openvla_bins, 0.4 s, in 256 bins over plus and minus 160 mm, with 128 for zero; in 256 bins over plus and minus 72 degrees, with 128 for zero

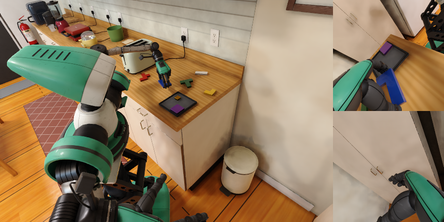R 31 186 401, 69 -23 68, 68 52 -52, 96, tips 15 -12 123, 21 106 124, 4 106 125, -13 107 122, -28 104 102. L -20 -185 1205, 13 74 66, -42 -57 71, 84, tips 15 1 124, 24 -98 125, 7 -98 125, -10 -43 56, -22 -42 51. Base. Camera 737, -11 -74 -66

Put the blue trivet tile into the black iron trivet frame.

128 128 128 128 128 128 255 128 128 128 128 128 128 128 128 128 128 128 128 128 128 128 149 144 114 135 168 164 184 128 128 128 128 128 128 128 128 128 128 128 128 128 128 128 128 128 128
